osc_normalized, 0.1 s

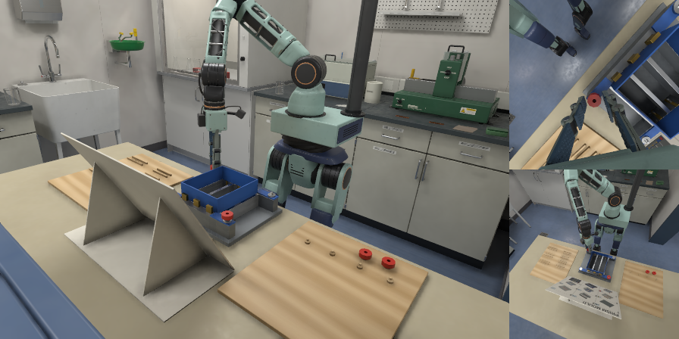R 382 -113 92, 0 0 -100, 56 83 0, 38. Base. Camera 1103 628 521, -72 -57 -40, -63 77 3

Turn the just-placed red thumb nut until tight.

[0.002, 0.000, 0.001, 0.000, 0.000, -0.106, 0.73, 0.000, 0.000, 0.000]
